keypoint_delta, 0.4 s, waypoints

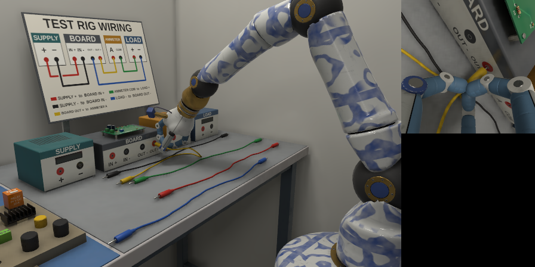R -112 285 963, -48 79 38, 25 -30 92, 1, tips 0 -9 133, 5 3 129, -9 6 134. Base. Camera 323, 0 25 97, 100 0 0

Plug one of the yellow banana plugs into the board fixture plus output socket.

R493502506501497504499500496t500511494i494497496m513492490 B500500500
